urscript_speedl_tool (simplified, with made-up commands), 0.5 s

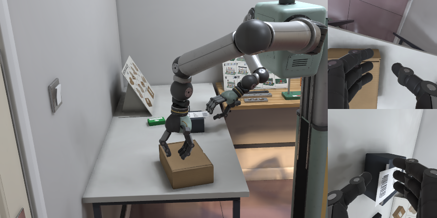R 207 706 1826, -79 58 -20, -54 -81 -22, 34, tips 0 -27 145, 23 25 146, 0 25 146, -23 25 146. L 7 630 1261, -13 99 -3, -97 -14 -20, 30, tips 0 25 145, 23 -23 146, 0 -23 147, -23 -23 146. Base. Camera 1598, -2 34 94, 100 6 0

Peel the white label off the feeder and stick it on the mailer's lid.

right: speedl(in_tool([-0.050, -0.048, -0.035, -0.13, -0.35, 0.37]), a=5)
right: rq_move(185)
right: set_thumb([0.000, 0.000, 0.000])
right: set_index([0.000, 0.000, 0.000])
right: set_middle([0.000, 0.000, 0.000])
right: set_ring([0.000, 0.000, 0.000])
left: speedl(in_tool([0.001, -0.001, 0.000, 0.00, 0.00, 0.00]), a=5)
left: rq_move(195)
left: set_thumb([0.000, 0.000, 0.000])
left: set_index([0.000, 0.000, 0.000])
left: set_middle([0.000, 0.000, 0.000])
left: set_ring([0.000, 0.000, 0.000])
set_base([0.000, 0.000, 0.000])
